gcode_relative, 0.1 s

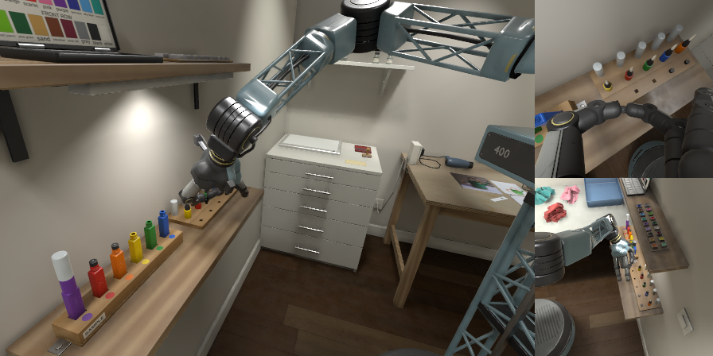R 784 -201 85, 31 -45 -84, -76 -65 7, 5, tips 0 -16 158, 30 117 164, 0 12 160, -30 110 168. Base. Camera 646 447 443, -3 -91 -41, -100 0 7

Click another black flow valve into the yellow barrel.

G91 G1 X9.3 Y24.3 Z8.0 A0.0 B-0.1 C-0.3 S0.0
M100 (index) 0.0 -1.4 1.3
M100 (ring) 0.0 -2.2 1.4
